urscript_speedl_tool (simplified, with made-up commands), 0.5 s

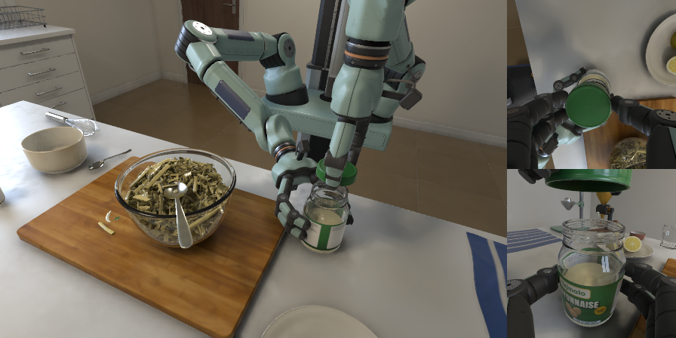R 156 405 429, 31 21 -93, -95 1 -32, 73, tips 0 -49 176, 15 45 175, -15 47 178. L 163 280 433, 0 100 0, -44 0 -90, 61, tips 0 39 176, 15 -43 178, -15 -46 178. Camera 459, 3 56 83, 100 -5 0

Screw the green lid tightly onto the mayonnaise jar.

right: speedl(in_tool([-0.001, 0.001, -0.001, 0.00, 0.00, 0.00]), a=5)
right: rq_move(158)
right: set_thumb([0.000, 0.002, -0.003])
right: set_index([0.000, 0.002, 0.002])
right: set_middle([0.000, -0.001, -0.002])
left: speedl(in_tool([-0.002, 0.020, 0.025, 0.01, 0.00, -0.20]), a=5)
left: rq_move(178)
left: set_thumb([0.000, 0.000, 0.000])
left: set_index([0.000, 0.000, 0.000])
left: set_middle([0.000, 0.000, 0.000])
